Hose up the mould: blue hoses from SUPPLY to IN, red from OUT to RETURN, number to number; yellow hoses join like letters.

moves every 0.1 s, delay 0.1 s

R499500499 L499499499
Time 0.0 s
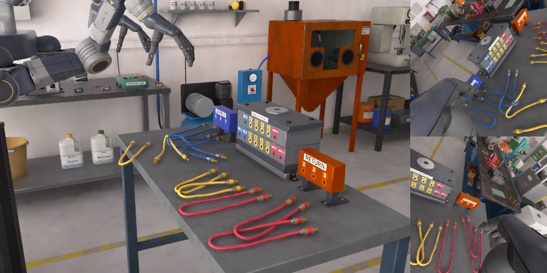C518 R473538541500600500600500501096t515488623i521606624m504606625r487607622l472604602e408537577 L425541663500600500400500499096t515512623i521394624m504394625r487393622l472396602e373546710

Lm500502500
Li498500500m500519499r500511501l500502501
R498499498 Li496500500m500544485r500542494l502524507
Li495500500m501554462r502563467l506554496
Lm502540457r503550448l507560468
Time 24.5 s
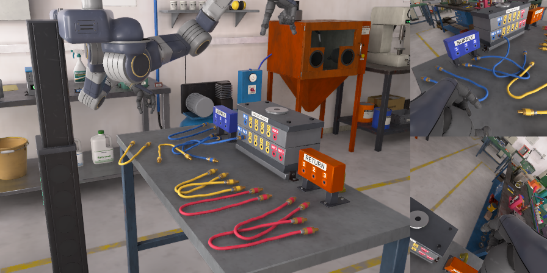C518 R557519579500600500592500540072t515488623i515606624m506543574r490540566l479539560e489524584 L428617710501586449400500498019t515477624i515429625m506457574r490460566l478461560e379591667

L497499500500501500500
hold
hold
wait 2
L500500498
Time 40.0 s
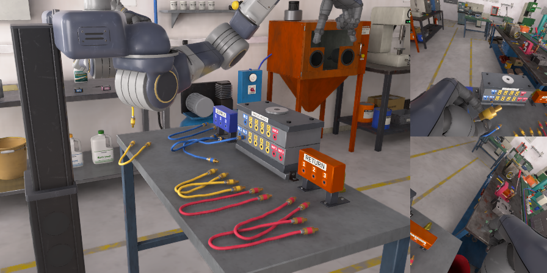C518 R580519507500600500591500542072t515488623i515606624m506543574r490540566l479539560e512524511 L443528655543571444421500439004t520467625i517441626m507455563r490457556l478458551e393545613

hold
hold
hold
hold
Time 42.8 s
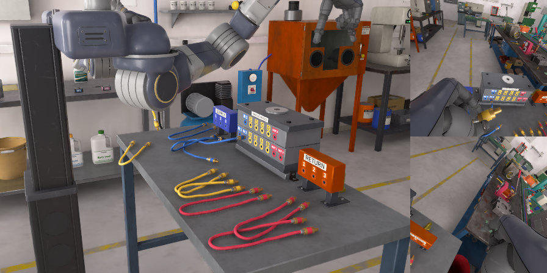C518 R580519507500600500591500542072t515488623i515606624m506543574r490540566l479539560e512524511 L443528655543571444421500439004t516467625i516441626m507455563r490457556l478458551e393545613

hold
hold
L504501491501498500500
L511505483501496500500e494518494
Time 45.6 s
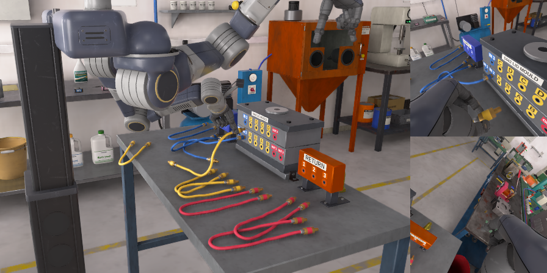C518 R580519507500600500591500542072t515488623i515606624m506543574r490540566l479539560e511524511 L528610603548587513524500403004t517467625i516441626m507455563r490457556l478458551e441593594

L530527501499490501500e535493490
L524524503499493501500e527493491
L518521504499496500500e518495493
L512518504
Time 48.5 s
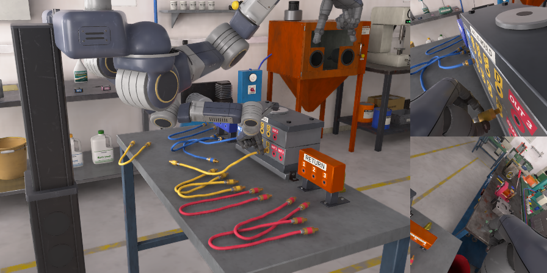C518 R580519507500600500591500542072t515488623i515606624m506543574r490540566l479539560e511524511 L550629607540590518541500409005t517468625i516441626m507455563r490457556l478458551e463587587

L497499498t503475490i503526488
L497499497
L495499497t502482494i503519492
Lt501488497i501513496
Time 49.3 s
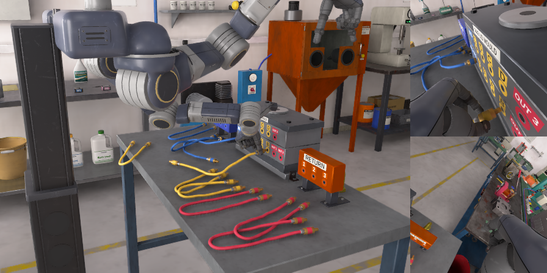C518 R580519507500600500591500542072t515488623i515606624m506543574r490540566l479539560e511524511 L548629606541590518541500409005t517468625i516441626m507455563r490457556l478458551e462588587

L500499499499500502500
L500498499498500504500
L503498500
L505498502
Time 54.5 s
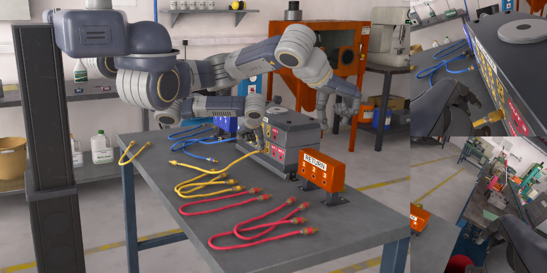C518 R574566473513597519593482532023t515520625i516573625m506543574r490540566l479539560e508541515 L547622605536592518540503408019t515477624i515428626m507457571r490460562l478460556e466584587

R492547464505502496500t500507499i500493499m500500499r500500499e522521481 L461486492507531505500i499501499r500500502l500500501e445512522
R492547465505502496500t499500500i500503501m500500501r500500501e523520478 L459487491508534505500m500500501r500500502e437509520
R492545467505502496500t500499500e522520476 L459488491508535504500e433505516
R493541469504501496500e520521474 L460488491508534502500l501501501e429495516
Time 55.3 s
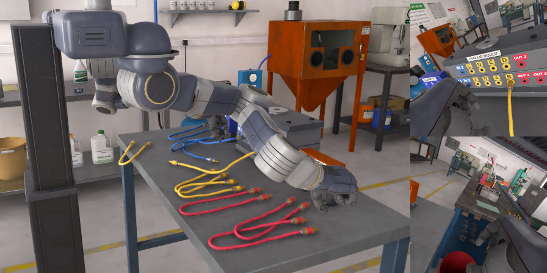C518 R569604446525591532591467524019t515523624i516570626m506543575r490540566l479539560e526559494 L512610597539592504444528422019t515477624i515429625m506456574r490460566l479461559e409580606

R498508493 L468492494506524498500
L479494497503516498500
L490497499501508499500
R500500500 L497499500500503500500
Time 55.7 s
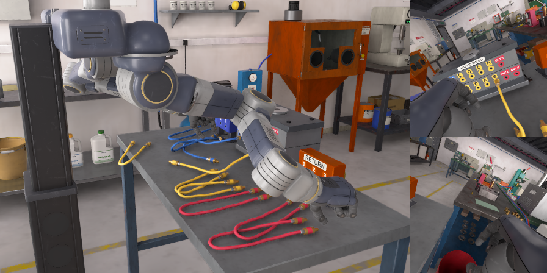C518 R568607443525591533591466524019t515523624i516570626m506543575r490540566l479539560e528562490 L500607594542591498423535446019t515477624i515429625m506456574r490460566l478461560e384560604

hold
hold
hold
hold
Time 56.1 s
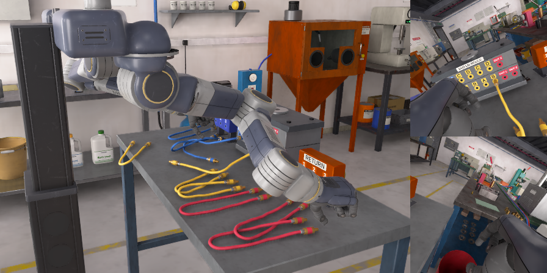C518 R569608444525591533591466524019t515523624i516570626m506543575r490540566l479539560e528562491 L500607594542591497422534447019t515477624i515429625m506456574r490460566l478461560e383558604

R499499499
R499499498
hold
hold
hold
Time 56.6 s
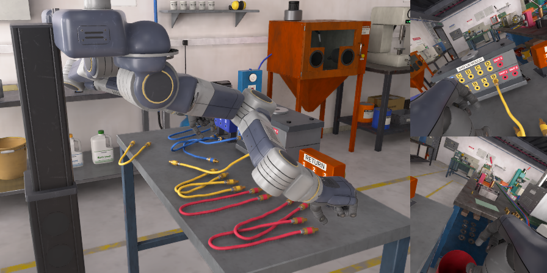C518 R568607443525591533591466524019t515523624i516570626m506543575r490540566l479539560e528562490 L500607594542591497422534447019t515477624i515429625m506456574r490460566l478461560e383558604

Re496508501
Re487525502
Re480536500
Re477538498
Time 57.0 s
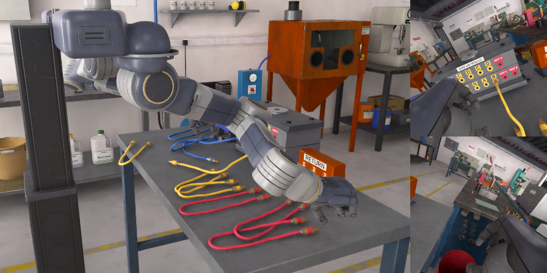C518 R568607443525591533591466524019t515523624i516570626m506543575r490540566l479539560e525567491 L500607594542591497422534447019t515477624i515429625m506456574r490460566l478461560e383558604

Re476537495
Re475536492
Re474535489
Re473533486
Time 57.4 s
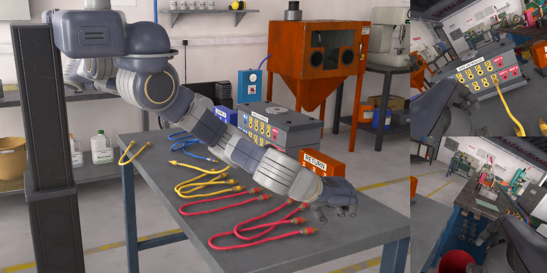C518 R568607443525591533591466524019t515523624i516570626m506543575r490540566l479539560e515583488 L500607594542591497422534447019t515477624i515429625m506456574r490460566l478461560e383558604

Re472531483
Re472528480
Re472526478
Re473524476
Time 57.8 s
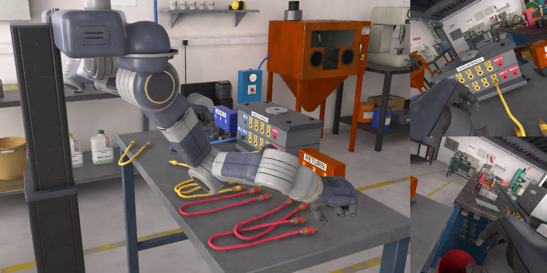C518 R568607443525591533591466524019t515523624i516570626m506543575r490540566l479539560e503597480 L500607594542591497422534447019t515477624i515429625m506456574r490460566l478461560e383558604

Re474521475
Re476517475
Re478513475
Re480511477
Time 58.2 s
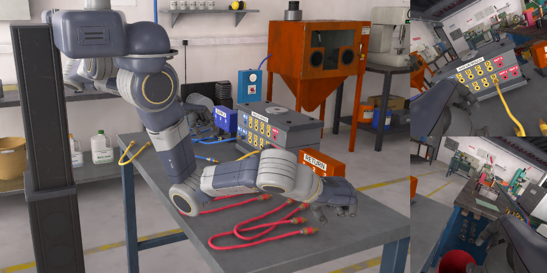C518 R568607443525591533591466524019t515523624i516570626m506543575r490540566l479539560e491606469 L500607594542591497422534447019t515477624i515429625m506456574r490460566l478461560e383558604

Re482508479
R499499499e485506481
Re488505484
hold
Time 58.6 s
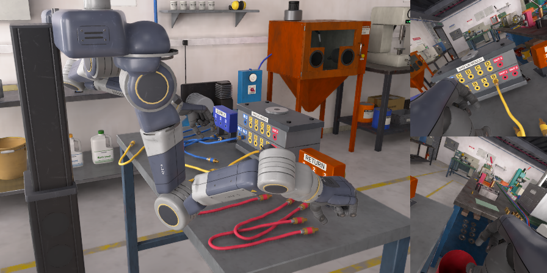C518 R568607443525591533591466524019t515523624i516570626m506543575r490540566l479539560e484610460 L500607594542591497422534447019t515477624i515429625m506456574r490460566l478461560e383558604

hold
hold
R494501505501495501500
R487503512502488503500
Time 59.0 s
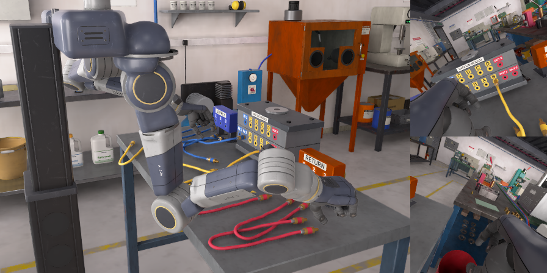C518 R568607444525591533591466525019t515523624i516570626m506543575r490540566l479539560e482611457 L500607594542591497422534447019t515477624i515429625m506456574r490460566l478461560e383558605

R478505521502479507500
R470508530502472510500
R464509537501469512500
R460510542500470513500
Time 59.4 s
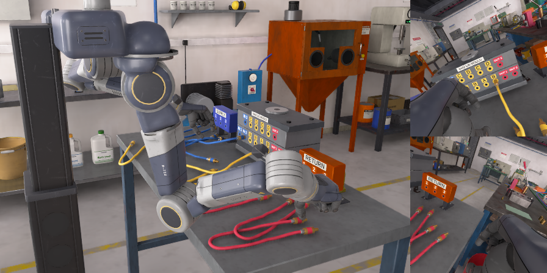C518 R556610455501591540581475554019t515523624i516571626m506543575r490540566l479539560e485610457 L500607594542591497422534447019t515477624i515429625m506456574r490460566l478461560e383558604

R459510544499475514500e486503493
R458510543498480514500e477505486
R460510539498485513500e476504490
R465509535498490511500
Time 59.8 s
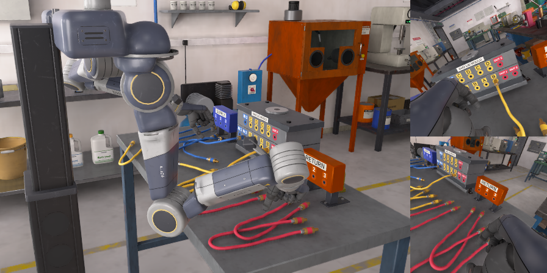C518 R537615474469589533560492580019t515523624i516571626m506543575r490540566l479539560e480611454 L500607594542591497422534447019t515477624i515429625m506456574r490460566l478461560e383558604

R475506526498494508500
R484504516499497505500
R492502507
hold
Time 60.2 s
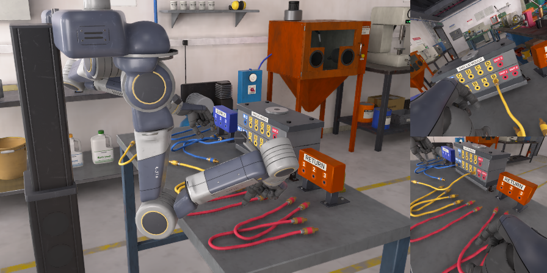C518 R527617484457586527554500584019t515523624i516571626m506543575r490540566l479539560e472612453 L500607594542591497422534447019t515477624i515429625m506456574r490460566l478461560e383558604

hold
hold
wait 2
R501500499
hold
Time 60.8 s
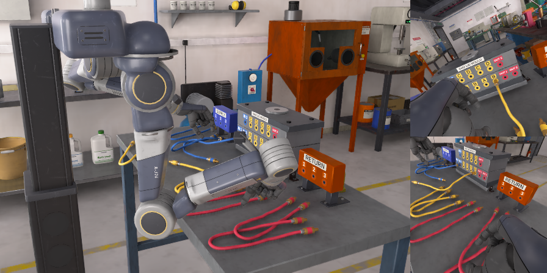C518 R527617484457586528554499584019t515523624i516571626m506543575r490540566l479539560e472612453 L500607594542591497422534447019t515477624i515429625m506456574r490460566l478461560e383558604

hold
hold
B500502500
B500506500
L499500500 B500513500
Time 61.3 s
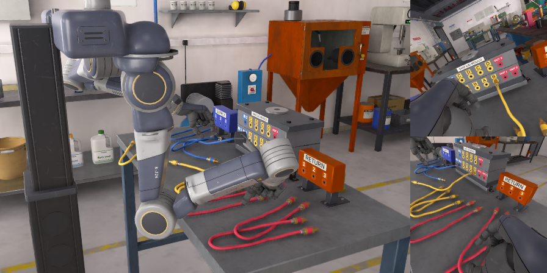C518 R528617484457586528554499584019t515523624i516571626m506543575r490540566l479539560e472612453 L500607595542591497422534447019t515477624i515429625m506456574r490460566l478461560e383558605

R498499501499500500500 B501521500
B501528499
R498499503 B501535499
B501540500
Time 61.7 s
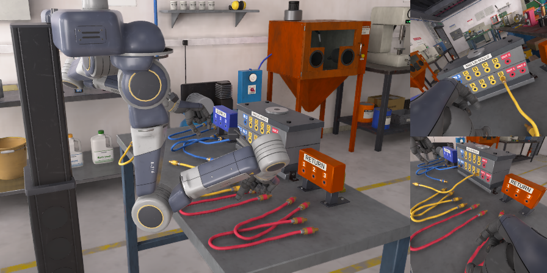C518 R524617493457586527554500584019t515523624i516571626m506543575r490540566l479539560e469612461 L496607604542591497422534447019t515477624i515429625m506456574r490460566l478461560e380558613

B501545500
B501550499
B501555499
B501558499
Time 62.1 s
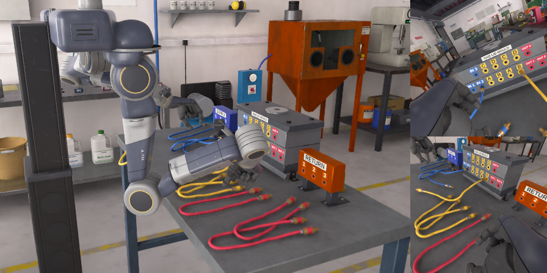C518 R515617513457586527554500584019t515523624i516571626m506543575r490540566l479539560e461612479 L488607623542591497422534447019t515477624i515429625m506456574r490460566l478461560e372558631

B502561499
B502563499
B501565500
B501566499
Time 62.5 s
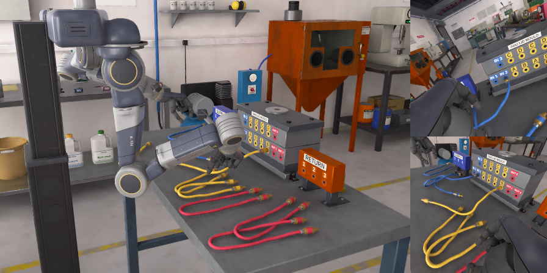C518 R504617538457586527554500584019t515523624i516571626m506543575r490540566l479539560e450612504 L478607649542591497422534448019t515477624i515429625m506456574r490460566l478461560e362558656

B502565499
B502564499
B501562500
B501560499
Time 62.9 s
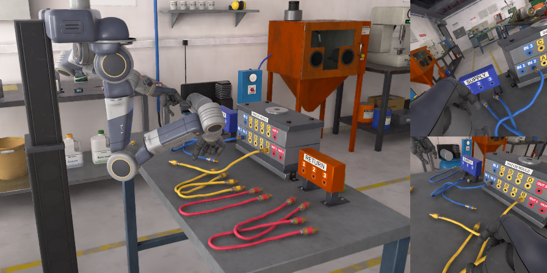C518 R493617565458586527555500584019t515523624i516571626m506543575r490540566l479539560e439612531 L466607676542591497422534448019t515477624i515429625m506456574r490460566l478461560e351558683

B502557499
B502553499
B501548500
B501543500
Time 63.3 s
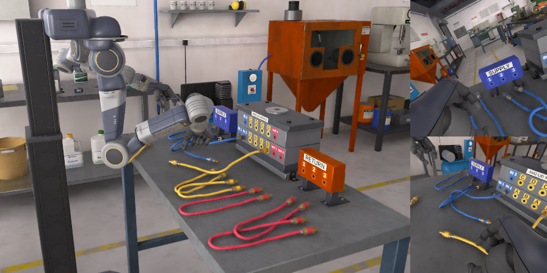C518 R483617588458586527555500584019t515523624i516571626m506543575r490540566l479539560e429612555 L457607699542591497422534448019t515477624i515429625m506456574r490460566l478461560e341558707

B501538499
B501532499
B500525500
B500518500
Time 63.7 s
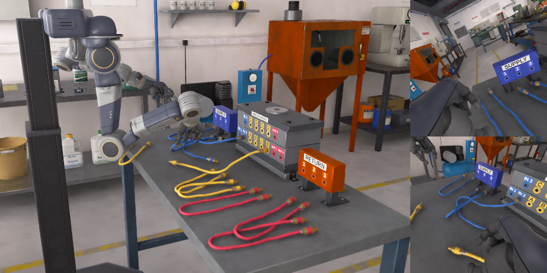C518 R477617603458586528555500584019t515523624i516571626m506543575r490540566l479539560e422612571 L451607713542591497422534448019t515477624i515429625m506456574r490460566l478461560e335558723

B500511500
hold
hold
hold
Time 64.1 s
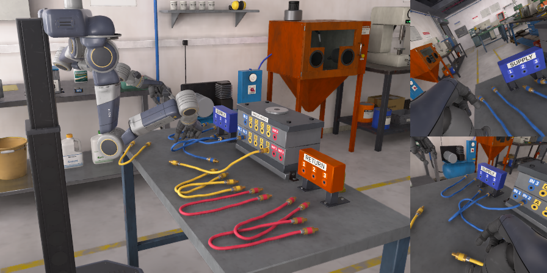C518 R475617606458586528555500584019t515523624i516571626m506543575r490540566l479539560e420612576 L449607717542591497422534448019t515477624i515429625m506456574r490460566l478461560e333558728

hold
hold
hold
hold
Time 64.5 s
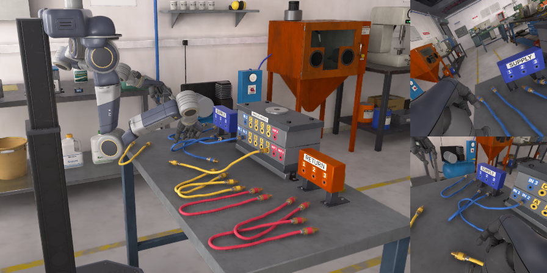C518 R476617606458586528555500584019t515523624i516571626m506543575r490540566l479539560e420612575 L449607717542591497422534448019t515477624i515429625m506456574r490460566l478461560e333558728

hold
hold
R499507500
R498515503
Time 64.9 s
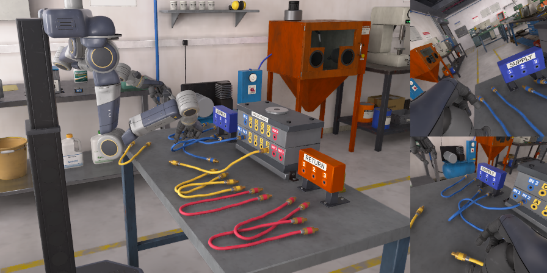C518 R476618606458586528555500584019t515523624i516571626m506543575r490540566l479539560e420612575 L449607717542591497422534448019t515477624i515429625m506456574r490460566l478461560e333558728

R496525506
R496531507
R497527505
R498518503
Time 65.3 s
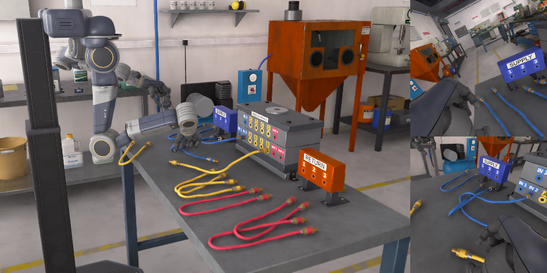C518 R474629609457586528555500584019t515523624i516571626m506543575r490540566l479539560e414612574 L449607717542591497422534448019t515477624i515429625m506456574r490460566l478461560e333558728

R499509501
hold
hold
hold
R498504503501499500500
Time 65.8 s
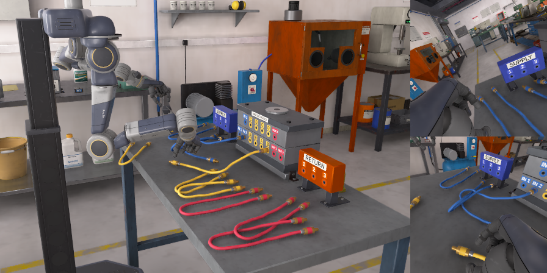C518 R474633610458586528555500584019t515523624i516571626m506543575r490540566l479539560e411612573 L449607717542591497422534448019t515477624i515429625m506456574r490460566l478461560e333558728

R497510508501498501500
R496517512501498501500
R495521514501497501500
R496521511
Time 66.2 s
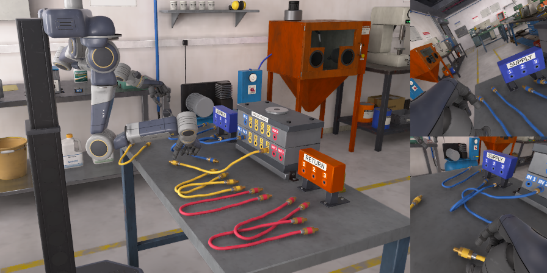C518 R473637613456585528553500585019t515523624i516571626m506543575r490540566l479539560e410612573 L449607717542591497422534448019t515477624i515429625m506456574r490460566l478461560e333558728

R497518506500499500500
R498513501
R499508499
hold
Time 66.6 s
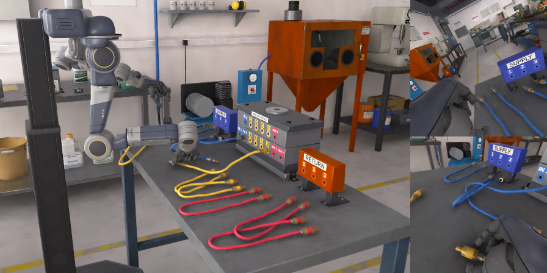C518 R472645617455585527551500586019t515523624i516571626m506543575r490540566l479539560e409612572 L449607717542591497422534448019t515477624i515429625m506456574r490460566l478461560e333558728

Ri499500500
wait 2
Rt499503501i499495500
Rt499504500
Rt499505500i500494500
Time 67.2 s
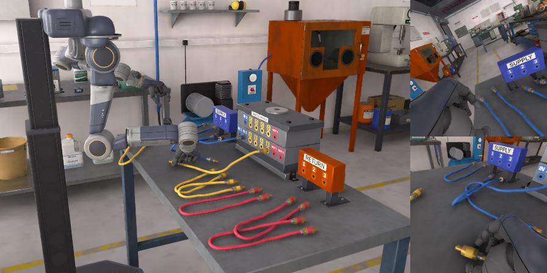C518 R472645617455585527551500586019t516523624i515570626m506543575r490540566l479539560e409612572 L449607717542591497422534448019t515477624i515429625m506456574r490460566l478461560e333558728

Rt499506500i500493500
Rt499505500i500493500
Rt499505500i500492500
Rt499505499i501491499
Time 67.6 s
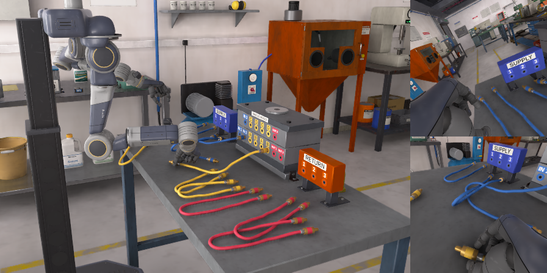C518 R472645617455585527551499586011t516528625i515564626m506543575r490540566l479539560e409612572 L449607717542591497422534448019t515477624i515429625m506456574r490460566l478461560e333558728

R499503498t499506500i501490499
Rt500504499i501492498
Rt501514495i503484494m500500497r500500498l500500498
Rt501523491i504477489r500500497
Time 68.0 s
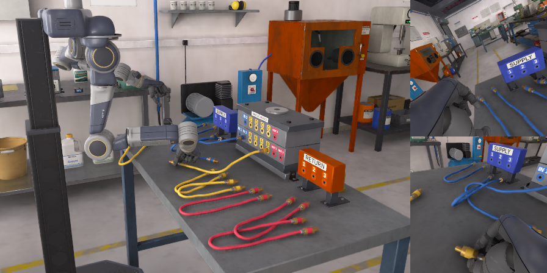C518 R472645617455585527551499586006t516530625i515559627m506543575r490540566l479539560e409612572 L449607717542591497422534448019t515477624i515429625m506456574r490460566l478461560e333558728

Rt502526490i505475488m500500497r500500497l500500497
R498501499t501525491m500500497r500500497
R498497499m500500497r500500497l501500497
R499491499500501500500m500500497r500500497
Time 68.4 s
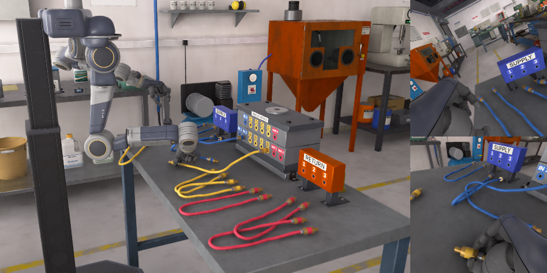C518 R472646617455585527551500586004t516531624i516557626m506544571r490540562l479539557e409612572 L449607717542591497422534448019t515477624i515429625m506456574r490460566l478461560e333558728

R503481499500505500500t502522493i504479492m500500497r500500497l500501498
R508474499500510499500t502515496i503486495m500500497r500500497l500500498
R514471500500519499500t502512496i502488496m500500497l500500498
R520470501500528500500t502513496i502486495m500500497r499501498l500501498
